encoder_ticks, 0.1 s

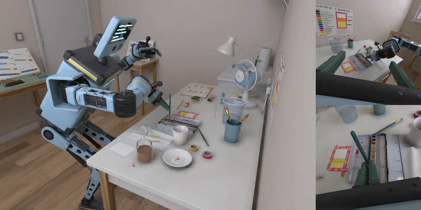R joints 126 24 -89 120 -138 98 97, 562 -66 97, 74 -7 -67, -9 -100 0, 6. L joints 48 82 26 133 -51 45 -20, 418 236 342, 48 -86 -19, -88 -48 -6, 110. Torso joints 242. Base. Camera 674 -1133 573, -14 91 -39, 99 15 -1
3481,2321,1032,3408,479,3168,3148,6,2593,2979,2339,3557,1470,2557,1825,110,242,0,0,2048

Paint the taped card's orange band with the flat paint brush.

3491,2310,1045,3391,493,3176,3141,0,2592,2978,2339,3557,1469,2558,1825,110,242,0,0,2048
